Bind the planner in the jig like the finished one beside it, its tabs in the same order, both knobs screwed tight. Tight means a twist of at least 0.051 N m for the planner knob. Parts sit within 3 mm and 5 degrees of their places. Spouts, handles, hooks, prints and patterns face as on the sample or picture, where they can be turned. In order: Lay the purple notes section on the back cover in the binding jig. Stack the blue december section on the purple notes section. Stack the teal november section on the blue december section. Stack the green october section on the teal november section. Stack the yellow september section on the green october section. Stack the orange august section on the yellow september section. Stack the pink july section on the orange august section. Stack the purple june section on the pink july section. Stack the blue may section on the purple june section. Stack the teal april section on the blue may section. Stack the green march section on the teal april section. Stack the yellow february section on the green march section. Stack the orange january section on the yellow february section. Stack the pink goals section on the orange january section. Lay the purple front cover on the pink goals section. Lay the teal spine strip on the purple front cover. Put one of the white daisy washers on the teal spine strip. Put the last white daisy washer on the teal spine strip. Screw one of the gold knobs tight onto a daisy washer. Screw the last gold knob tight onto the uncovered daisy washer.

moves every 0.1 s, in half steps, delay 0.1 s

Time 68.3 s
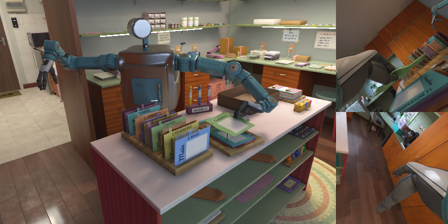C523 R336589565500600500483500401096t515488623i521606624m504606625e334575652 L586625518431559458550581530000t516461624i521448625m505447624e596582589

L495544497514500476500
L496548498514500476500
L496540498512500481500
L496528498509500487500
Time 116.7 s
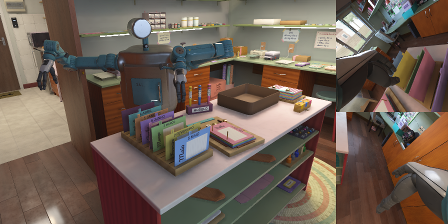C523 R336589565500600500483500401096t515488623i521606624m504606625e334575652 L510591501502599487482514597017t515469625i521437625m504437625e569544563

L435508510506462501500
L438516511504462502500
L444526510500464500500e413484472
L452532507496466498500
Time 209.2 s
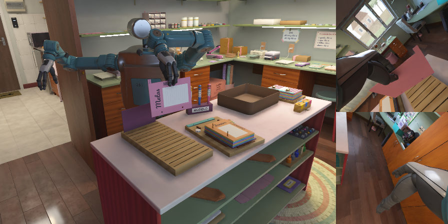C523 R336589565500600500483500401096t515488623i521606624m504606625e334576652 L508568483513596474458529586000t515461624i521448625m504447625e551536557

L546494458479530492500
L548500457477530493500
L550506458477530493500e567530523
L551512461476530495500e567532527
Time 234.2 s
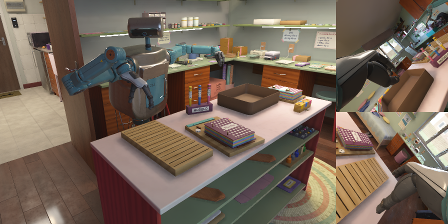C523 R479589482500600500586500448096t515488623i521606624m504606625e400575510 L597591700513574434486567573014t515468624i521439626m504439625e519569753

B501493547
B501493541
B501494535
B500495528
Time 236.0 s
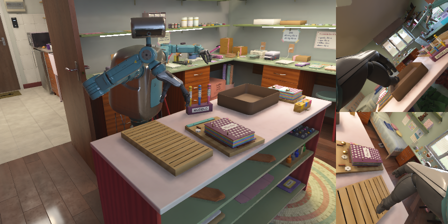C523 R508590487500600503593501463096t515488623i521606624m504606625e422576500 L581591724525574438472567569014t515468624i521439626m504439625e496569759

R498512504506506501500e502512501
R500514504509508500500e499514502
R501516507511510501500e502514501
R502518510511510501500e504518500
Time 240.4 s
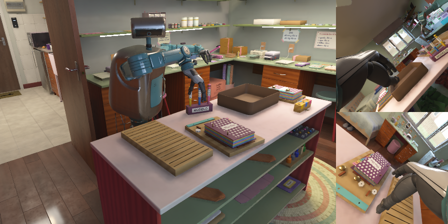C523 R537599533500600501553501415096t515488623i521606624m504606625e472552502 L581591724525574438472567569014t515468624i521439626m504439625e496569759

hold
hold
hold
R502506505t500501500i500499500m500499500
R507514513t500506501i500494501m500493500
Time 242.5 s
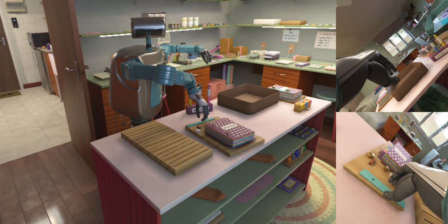C523 R547638552500600500553500415029t515524624i521567625m504569625e498567514 L581591724525574438472567569014t515468624i521439626m504439625e496569759

Rt500499500
R500502500
hold
Rm500500499
hold
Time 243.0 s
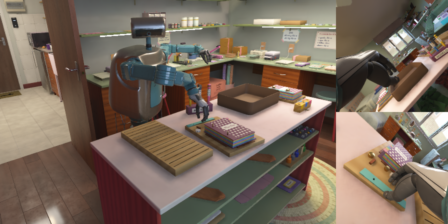C523 R547638552500600500553500415031t515524624i521569625m504570625e498568514 L581591724525574438472567569014t515468624i521439626m504439625e496569759

hold
R500502500
R501506498
R501514498
R501520498
R500516500
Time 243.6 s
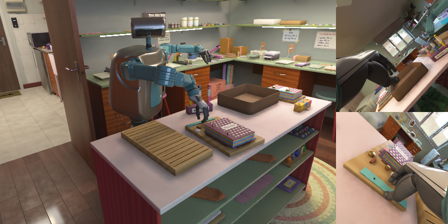C523 R547641552500600500553500415031t515524624i521569625m504570625e498569514 L581591724525574438472567569014t515468624i521439626m504439625e496569759

R500510500
hold
R502502501
hold
R500502500
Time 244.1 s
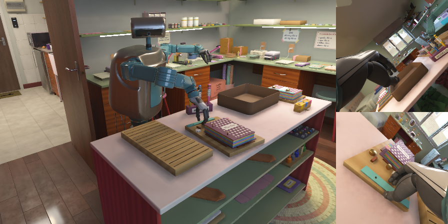C523 R547642552500600499553499415031t515524624i521569625m504570625e499570514 L581591724525574438472567569014t515468624i521439626m504439625e496569759

Ri500501501
hold
Rt500502500i500499500m500498500
Rt500504500i500495500m500496500
hold
Rt500503500m500496500
Rt500503500i500493499m500496500
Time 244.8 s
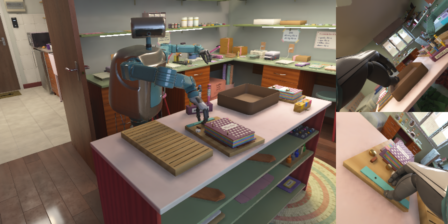C523 R547642551501600499553499415024t515527624i521567626m504566625e499570514 L581591724525574438472567569014t515468624i521439626m504439625e496569759

Rt500503500i500493499m500496500
Rt500503500m500496500
Rt500503501i500494500m500496501
Rt500499500i500499500m500501500
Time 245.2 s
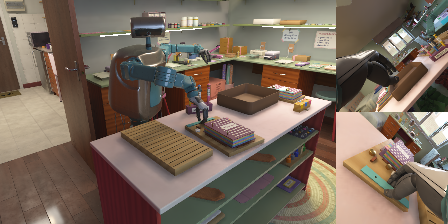C523 R547642552500600499553499415017t515530624i521562626m504562625e499570514 L581591724525574438472567569014t515468624i521439626m504439625e496569759

Rt500503499i500497499m500500499
Rt500505498i500497498m500499498
R499502502t500507498i500495498m500497499
R499498502t500506499i500496499
R500496500
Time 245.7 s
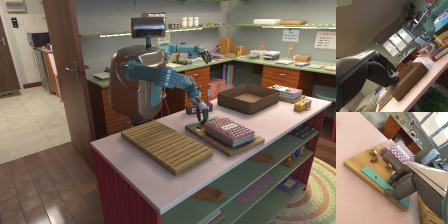C523 R547642552500600500553500415015t515531624i521561625m504561625e499570514 L581591724525574438472567569014t515468624i521439626m504439625e496569759

hold
R500498500i500497499
R500496500t500503499m500499500
R500486500i500498500
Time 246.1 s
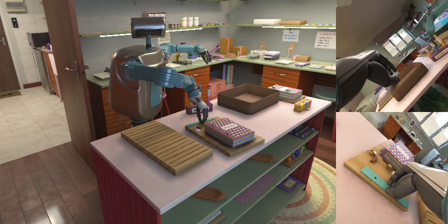C523 R547641552500600500553500415008t515535623i521557624m504560625e498569514 L581591724525574438472567569014t515468624i521439626m504439625e496569759

R500474500e496480498
R500454500e496468500
R500436500e489462495
R501428498e487460495
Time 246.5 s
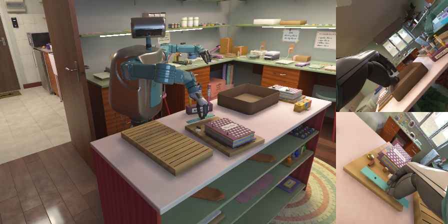C523 R547630552500600500553500415008t515535623i521557625m504560625e497564513 L581591724525574438472567569014t515468624i521439626m504439625e496569759

R500430496500498500500
R502446492500490500500
R505466485500482500500
R510484476500474500500
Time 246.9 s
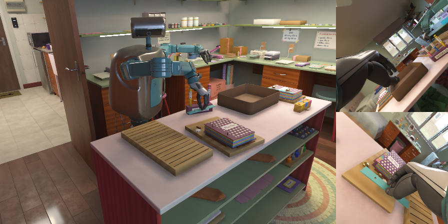C523 R548620550501600500559499419008t515535623i521557625m504560625e492558511 L581591724525574438472567569014t515468624i521439626m504439625e496569759

R511496470500466500500
R511500465500462500500
R512500463500460500500
R514500464500460500500
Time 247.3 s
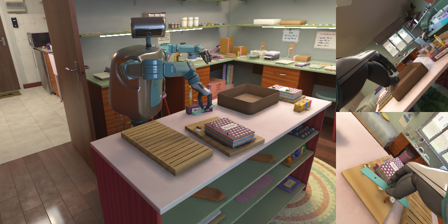C523 R550620543500600500578500438008t515535623i521557625m504560625e482559504 L581591724525574438472567569014t515468624i521439626m504439625e496569759

R513500466500462500500e453504478
R513500466500462500500
R513500466500460500500
R511500465500460500500
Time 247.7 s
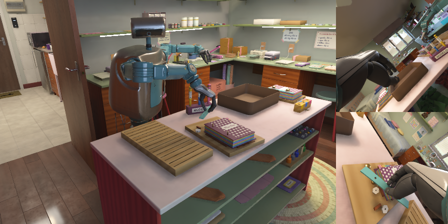C523 R553620535500600500593500463008t515535623i521557625m504560625e472561500 L581591724525574438472567569014t515468624i521439626m504439625e496569759

R511500465501462498500
R514500464501462498500
R514500464500460500500
R513500466500460500500
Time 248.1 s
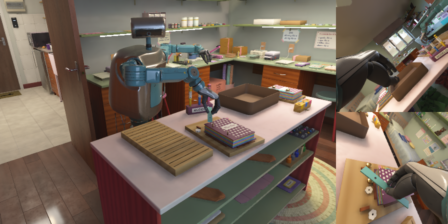C523 R556620528500600500600500491008t515535623i521557625m504560625e465563498 L581591724525574438472567569014t515468624i521439626m504439625e496569759

R511500465500460500500
R512500463498460499500
R513502466498460499500e506504501
R513502466500460500500e514504503
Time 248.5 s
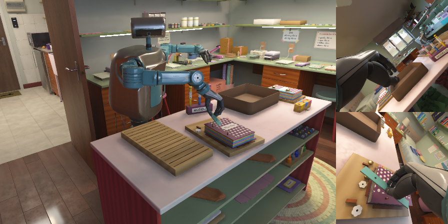C523 R558620520501600500598499521008t515535623i521557625m504560625e465565497 L581591724525574438472567569014t515468624i521439626m504439625e496569759

R513500466500460500500
R510502467498464499500
R510504471498468499500
R508502479500476500500
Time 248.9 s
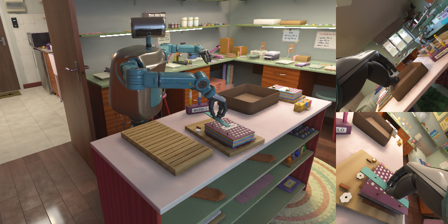C523 R561620513501600500589499546008t515535623i521557625m504560625e469567498 L581591724525574438472567569014t515468624i521439626m504439625e496569759

R504502488500484500500
R500500496
R499500497
hold
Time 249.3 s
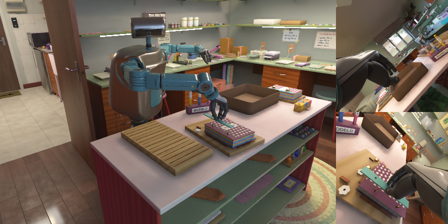C523 R561620511501600501586499552008t515535623i521557625m504560625e471568499 L581591724525574438472567569014t515468624i521439626m504439625e496569759

R501500498499498502500
hold
R502500501500500500500
hold
hold
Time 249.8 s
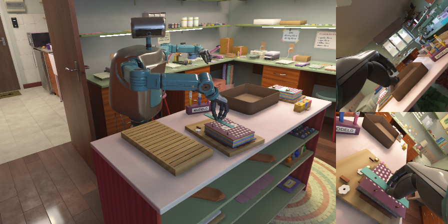C523 R561620511500600500585499552008t515535623i521557625m504560625e471568499 L581591724525574438472567569014t515468624i521439626m504439625e496569759

R500500496
R501502489
R503504481
R503508477502500501500
R505510473
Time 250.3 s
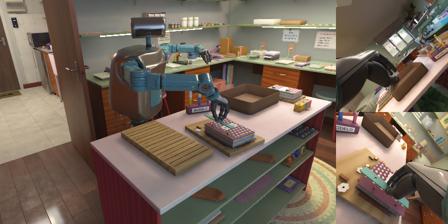C523 R562621508500600501585499552008t515535623i521557625m504560625e472569499 L581591724525574438472567569014t515468624i521439626m504439625e496569759

R504512475502502501500
R503512481
R501514489
R500512496
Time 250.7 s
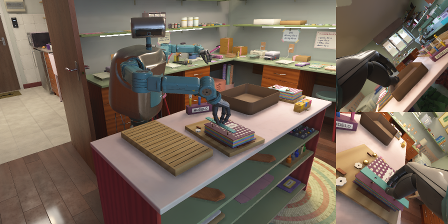C523 R562623504500600502586499552008t515535623i521557625m504560625e473571499 L581591724525574438472567569014t515468624i521439626m504439625e496569759

R501508498
R501506498
R500508500
R500508500
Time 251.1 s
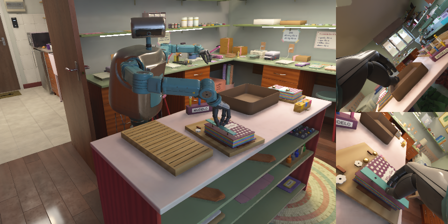C523 R563625503500600502586499551008t515535623i521557625m504560625e474571499 L581591724525574438472567569014t515468624i521439626m504439625e496569759

R500508500
R500506500
R500504500
hold
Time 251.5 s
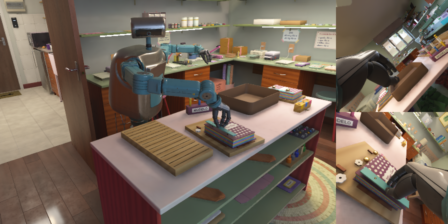C523 R563627504500600502586499552008t515535623i521557625m504560625e474572499 L581591724525574438472567569014t515468624i521439626m504439625e496569759

hold
R500504500
R500506500
R500512500
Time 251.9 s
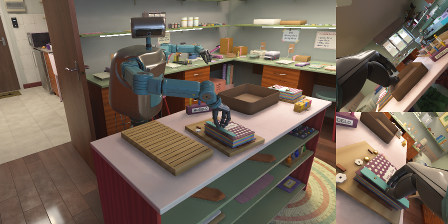C523 R563628504500600502586499552008t515535623i521557625m504560625e474572499 L581591724525574438472567569014t515468624i521439626m504439625e496569759

R500514500
R500514500
R500508500e504498500
R500504500e504494500
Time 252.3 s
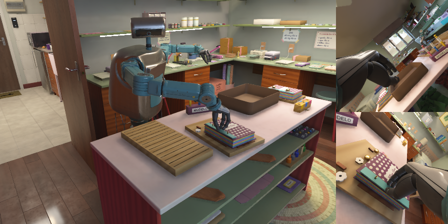C523 R563630503500600502586499552008t515535623i521557625m504560625e474573500 L581591724525574438472567569014t515468624i521439626m504439625e496569759

hold
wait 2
Rt500499500i500503500m500501500
Rt500493501i500508501m500506501
Rt500490502i500512501m500509501
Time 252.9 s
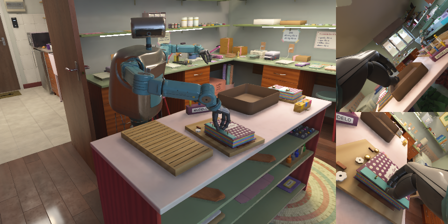C523 R563630503500600502586499552011t515534623i521559625m504561625e474572500 L581591724525574438472567569014t515468624i521439626m504439625e496569759

Rt500490502i500510501
Rt500494501m500505500
hold
hold
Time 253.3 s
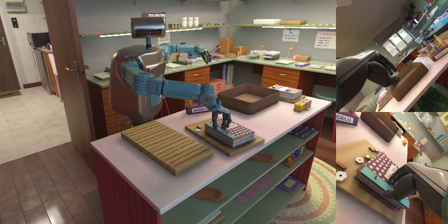C523 R563630503500600502586499552030t515525625i521569626m504570625e474573500 L581591724525574438472567569014t515468624i521439626m504439625e496569759

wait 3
R500498500
R500494500
R500484500
R500476500
R500476500
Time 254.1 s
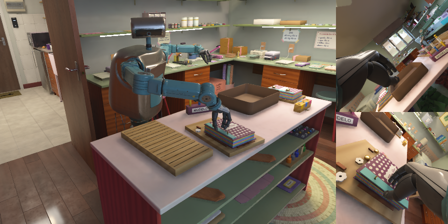C523 R563627503500600502586499552030t515525625i521569626m504570625e474571499 L581591724525574438472567569014t515468624i521439626m504439625e496569759

R498482499
R498490499
hold
hold
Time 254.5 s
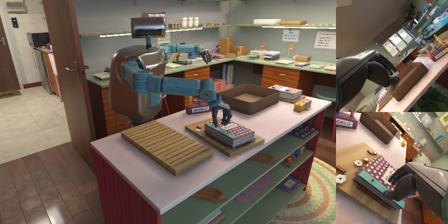C523 R562625503500600502586499552030t515525625i521569626m504570625e473571499 L581591724525574438472567569014t515468624i521439626m504439625e496569759

hold
Rt500496500i500506501m500496498
Rt500485502i498518502m500483486
Rt500472501i496529500m501477469
Rt500469498i495530497m502479458
Rt500476496i496520496m502491467
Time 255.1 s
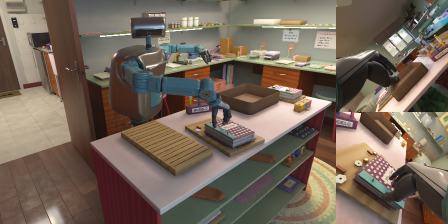C523 R562625503500600502586499552050t515505627i518591627m505549604e473571499 L581591724525574438472567569014t515468624i521439626m504439625e496569759

Rm501499481
Rm500499491
Rm500499495
Rt500502501i500498501
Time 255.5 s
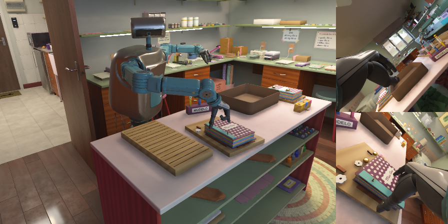C523 R562625503500600502586499552072t515488623i515605624m506544577e473571499 L581591724525574438472567569014t515468624i521439626m504439625e496569759

R500500504t500511502i500489502
R500500509500498500500t500516501i499483499
R495500518500496500500t500514499
R495500529500492500500t500510494i500490491
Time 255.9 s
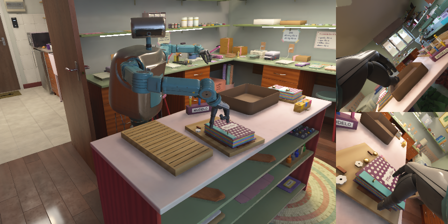C523 R562625506500600502585499553049t515502624i515589624m506544575e473571499 L581591724525574438472567569014t515468624i521439626m504439625e496569759

R493500537500490500500t500509488i501490484
R492500543500490500500t501511484i501489485
R490500546500490500500t501510487i501490491
R490500546500488500500t501511492i500497497
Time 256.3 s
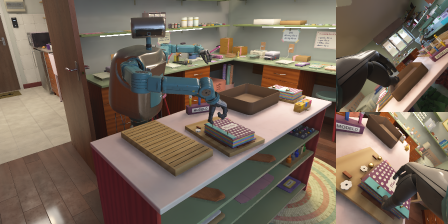C523 R561625513500600501581499558032t516513611i516578609m506544575e472570499 L581591724525574438472567569014t515468624i521439626m504439625e496569759

R491500545500488500500t500504497i501496499e500494500
R491500545500488500500t500504499i500496500e502488501
R491500545500488500500t500499500i500499500e502494501
R491500545500490500500t500502499i500497499m500500497
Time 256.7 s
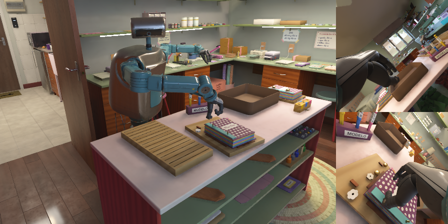C523 R558625523500600501576500565023t516520606i517572608m506544575e472569499 L581591724525574438472567569014t515468624i521439626m504439625e496569759

R490500546500490500500t500503500i500499500m500500499
R490502546500488500500t500501500i500497500
R491512540500490500500i500500501m500500501
R494526535500492500500t500501500i500499500
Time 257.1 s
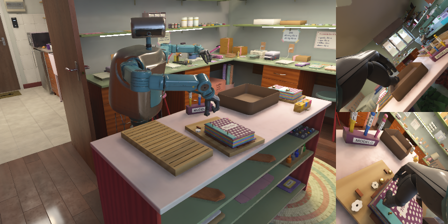C523 R556625533500600500570500571020t516522606i517571608m506544573e472569499 L581591724525574438472567569014t515468624i521439626m504439625e496569759

R495540527500494500500i500501500m500500501
R497550514501496498500
R497554505t501500500
R499554502e510516503
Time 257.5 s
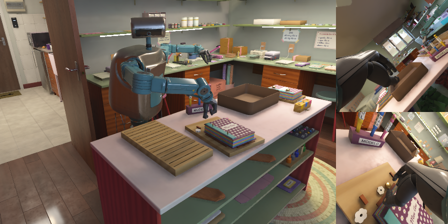C523 R555634537500600501568499574019t516523606i517571608m506544574e473574499 L581591724525574438472567569014t515468624i521439626m504439625e496569759

R500542500
R500526500
R500514500
hold
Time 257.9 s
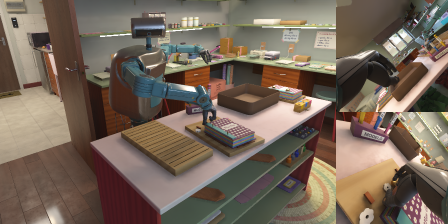C523 R555642538500600501568499574020t517523606i517571608m506544574e475575500 L581591724525574438472567569014t515468624i521439626m504439625e496569759

R500502500
R500502500
hold
hold
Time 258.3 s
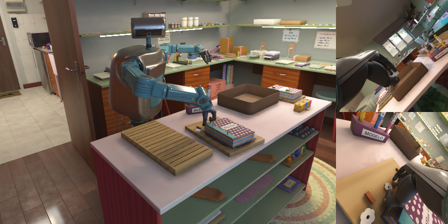C523 R555643537501600501568499574020t517523606i517571608m506544574e475576500 L581591724525574438472567569014t515468624i521439626m504439625e496569759

hold
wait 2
R500504500500496500500
R500506500
R502514501500496500500
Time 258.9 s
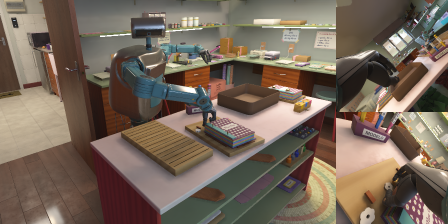C523 R555644538500600501566499575020t517523606i517571608m506544574e475576500 L581591724525574438472567569014t515468624i521439626m504439625e496569759

R503518499500496500500
R501516498
R500512500
hold
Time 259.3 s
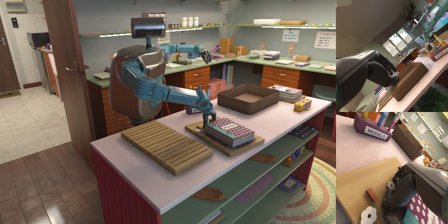C523 R556647538500600501565499576020t517523606i517571607m506544574e476578500 L581591724525574438472567569014t515468624i521439626m504439625e496569759

hold
R500502500
hold
hold
Rt500505500i500495500
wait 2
Ri500495500
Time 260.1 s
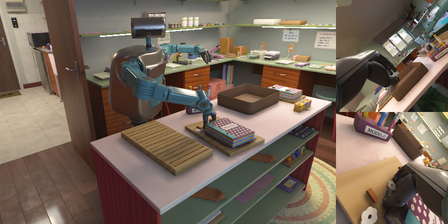C523 R556647538500600501565499576015t517525606i517567607m506544574e476578500 L581591724525574438472567569014t515468624i521439626m504439625e496569759

hold
Rt500502500i500495500
Rt500499500i500499500
Rt500501499i500498499m500500497
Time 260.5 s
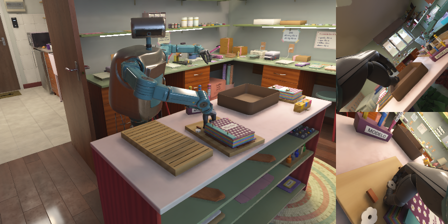C523 R556647538501600501565499576013t517526607i517565608m506543574e476578500 L581591724525574438472567569014t515468624i521439626m504439625e496569759

R499498497t500502499
R499488497t501504499i501496499m500500497
R501468498t500503499m500500497
R502450501m500500497
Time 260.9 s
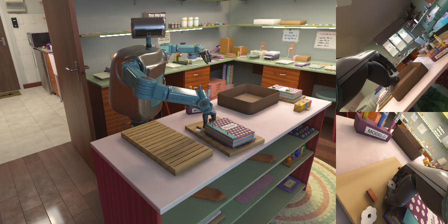C523 R556644537501600501565499576012t518527606i518565608m506544571e475577500 L581591724525574438472567569014t515468624i521439626m504439625e496569759

R500438500t500501499i500497499m500500497
R501430498m500500497e496466498
R503436490500502500500t500501500m500500499
R507450477500508500500
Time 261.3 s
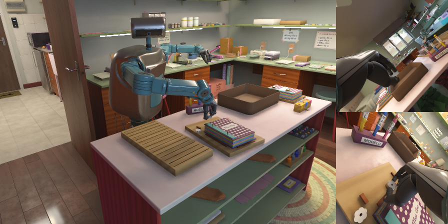C523 R556630537501600501565499576012t518528606i517565608m506544567e474571499 L581591724525574438472567569014t515468624i521439626m504439625e496569759

R514468455499516502500
R521484437499522502500
R524496425500524500500
R525500421500526500500
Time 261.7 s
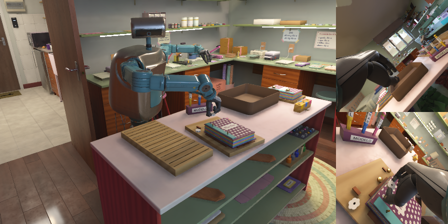C523 R560626524500600501576500565012t518528607i517565608m506544568e473570499 L581591724525574438472567569014t515468624i521439626m504439625e496569759

R526500417500528500500
R526500417498528499500e512498504
R525502419498528499500e515496505
R525500419498528499500
